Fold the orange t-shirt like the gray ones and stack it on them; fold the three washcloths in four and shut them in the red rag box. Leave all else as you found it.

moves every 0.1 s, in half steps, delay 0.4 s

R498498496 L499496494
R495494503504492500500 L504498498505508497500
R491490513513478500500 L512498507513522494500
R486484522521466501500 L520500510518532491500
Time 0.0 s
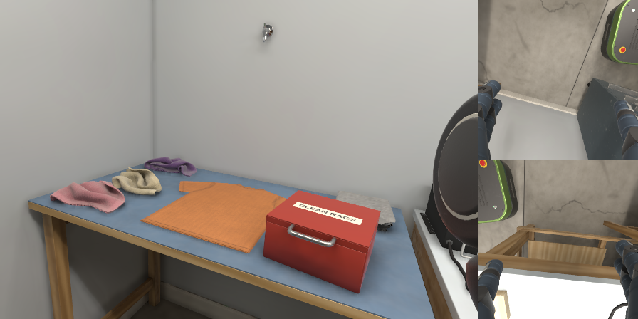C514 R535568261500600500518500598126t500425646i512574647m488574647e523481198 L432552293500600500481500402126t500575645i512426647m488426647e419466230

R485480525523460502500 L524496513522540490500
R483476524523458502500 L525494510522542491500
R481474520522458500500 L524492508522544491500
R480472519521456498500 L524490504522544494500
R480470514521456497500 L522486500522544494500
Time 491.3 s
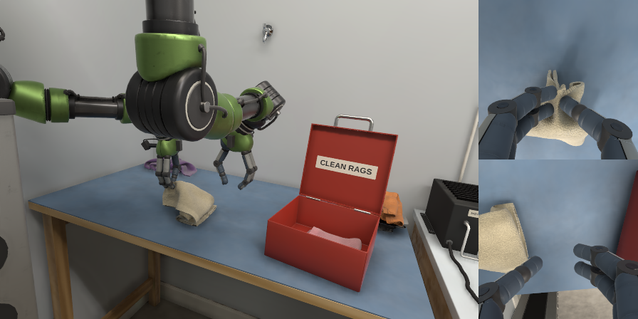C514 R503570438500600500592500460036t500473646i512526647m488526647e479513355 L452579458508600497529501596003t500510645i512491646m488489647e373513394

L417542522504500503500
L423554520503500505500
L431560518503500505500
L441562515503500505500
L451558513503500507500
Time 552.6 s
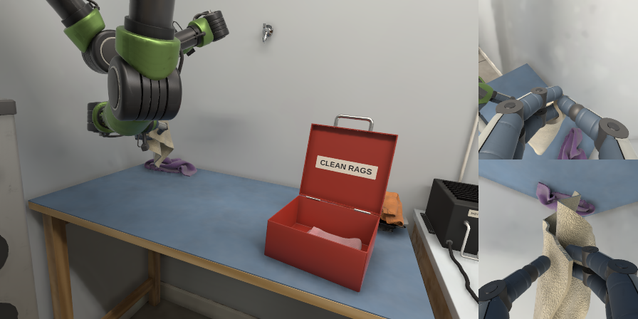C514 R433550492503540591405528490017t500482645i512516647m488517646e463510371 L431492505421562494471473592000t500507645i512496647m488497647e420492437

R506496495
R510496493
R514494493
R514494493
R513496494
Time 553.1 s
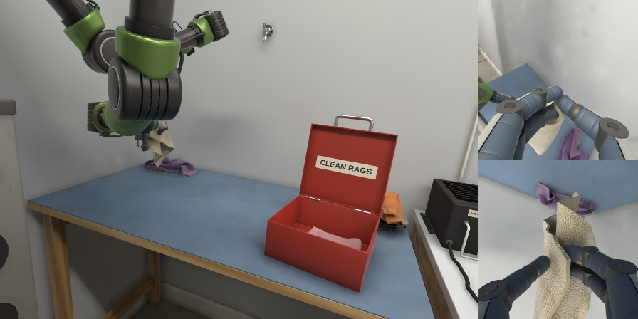C514 R433550492503540591405528490017t500482645i512516647m488517646e463510371 L431493505421562494471473592000t500507645i512496647m488497647e420492437

hold
R503498496
hold
hold
hold
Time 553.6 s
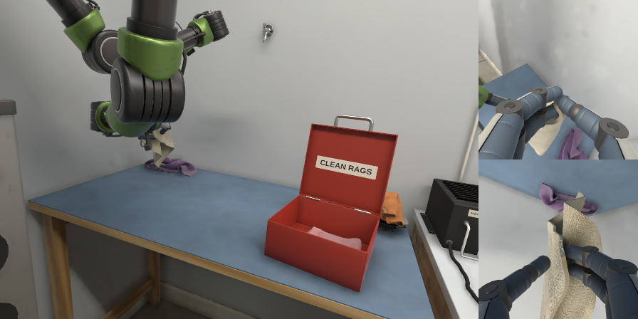C514 R436549491503541591405528490017t500482645i512516647m488517646e465510369 L431492505421562494471473592000t500507645i512496647m488497647e420492437

hold
hold
hold
hold
hold
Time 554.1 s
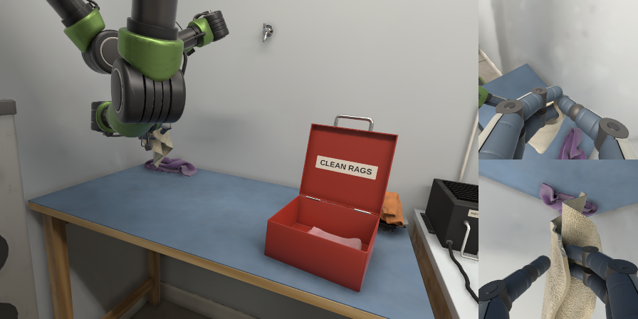C514 R436549491503540591405528490017t500482645i512516647m488517646e465510369 L431492505421562494471473592000t500507645i512496647m488497647e420492437

hold
hold
hold
hold
R503496496
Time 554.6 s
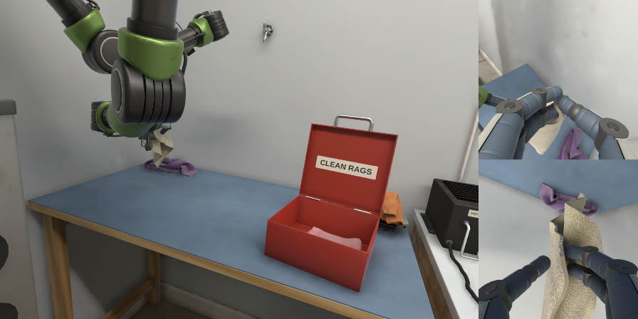C514 R436549491503540591405528490017t500482645i512516647m488517646e465510369 L431492505421562494471473592000t500507645i512496647m488497647e420492437

R507496497
R511496495
R511496495
hold
hold
hold
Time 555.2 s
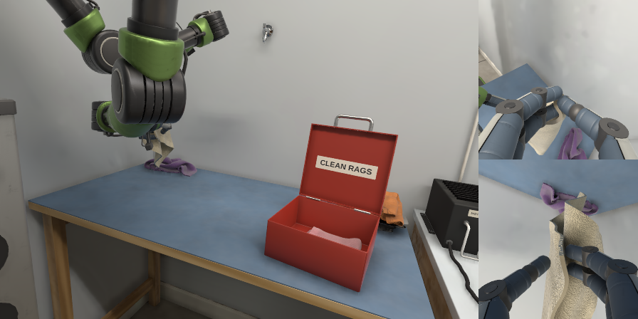C514 R437549490503541591405528490017t500482645i512516647m488517646e466511369 L431492505421562494471473592000t500507645i512496647m488497647e420492437

hold
R501498497
hold
hold
Rt500504500i500495500m500496500
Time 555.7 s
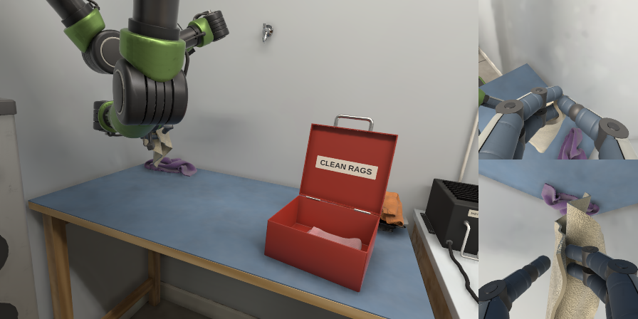C514 R438549490503540591405528490017t500482645i512516647m488517646e466511368 L431493505421562494471473592000t500507645i512496647m488497647e420492437

hold
Ri500495500m500496500
Rt500504500i500495500m500495500
Rt500504500i500495500
Rt500504500i500495500m500495500
Rt500504500i500495500m500495500
Rt500504500i500495500m500495500
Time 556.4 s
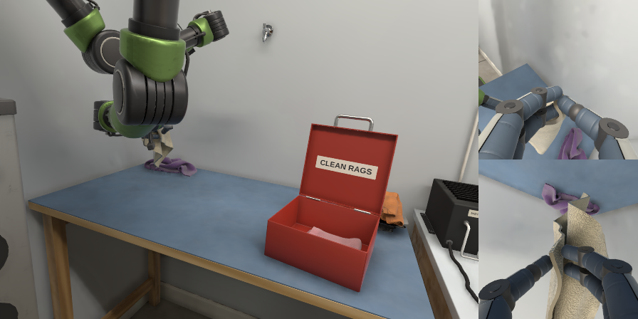C514 R438549490503540591405528490008t500487645i512511647m488512646e466511368 L431492505421562494471473592000t500507645i512496647m488497647e420492437

Rt500505500i500494500m500495500
Rt500503500i500493499m500494500
Rt500501499m500493499
Rt500508497i500492497m500494498
Rt500518491i500485492m500487493
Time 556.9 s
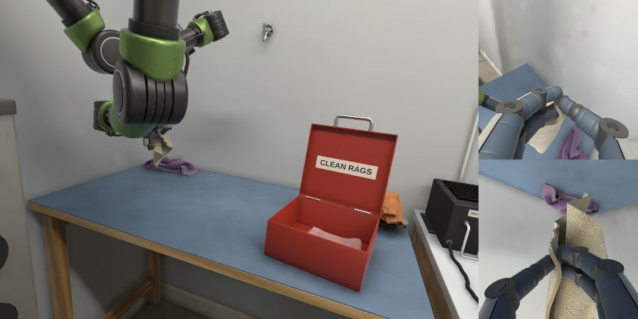C514 R438549490503540591405528490000t500490647i512507648m488508648e466511368 L431492505421562494471473592000t500507645i512496647m488497647e420492437

Rt500527485i500479488m500481489
Rt500528484i500477487m500479488
hold
hold
hold
hold
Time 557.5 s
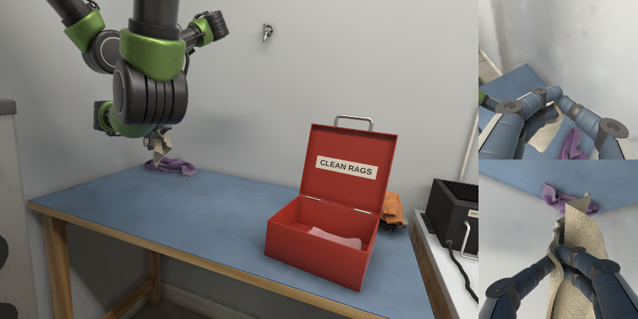C514 R438549490503540591405528490000t500491645i512505648m488504647e466511368 L431493505421562494471473592000t500507645i512496647m488497647e420492437

hold
hold
R505494493503498501500 L497496495503500496500
R512488488 L497492493504502494500
R519484484506494499500 L497490490505504488500
R523482480508490498500 L497488490508506485500
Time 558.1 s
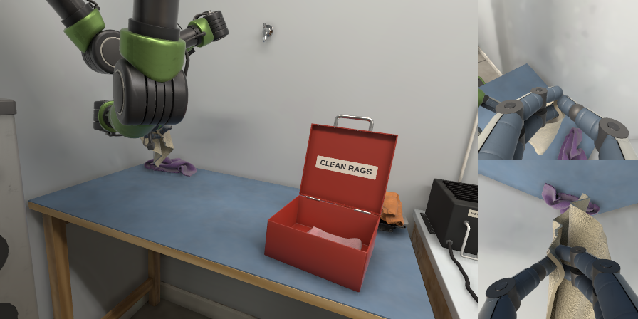C514 R438549490503540591405528490000t500491645i512505648m488504647e466511368 L431493505421562494471473592000t500507645i512496647m488497647e420492437

R525482479509486496500 L497488490509506482500
R527480478510482493500 L497488488511508481500
R530480479511478490500 L497488488512510479500
R532480478509476487500 L496490487513512476500
R533480477510474484500 L496490487514514473500
